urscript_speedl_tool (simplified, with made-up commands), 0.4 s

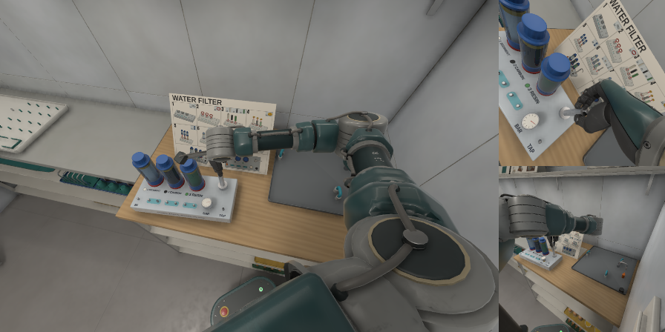R -106 569 366, 5 98 -17, -32 17 93, 10, tips 14 33 124, 24 57 124, 6 59 125, -10 43 56, -22 42 50. Base. Head -27 56. Camera 737, 0 83 56, 100 0 0

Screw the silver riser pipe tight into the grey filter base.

speedl(in_tool([-0.001, 0.001, -0.002, -0.02, 0.15, 0.81]), a=5)
rq_move(255)
set_thumb([0.002, 0.003, -0.001])
set_index([0.000, 0.000, 0.000])
set_middle([0.000, 0.000, 0.000])
set_ring([0.000, 0.000, 0.000])
set_little([0.000, 0.000, 0.000])
set_base([0.000, 0.000, 0.000])
set_head([0.00, 0.00])
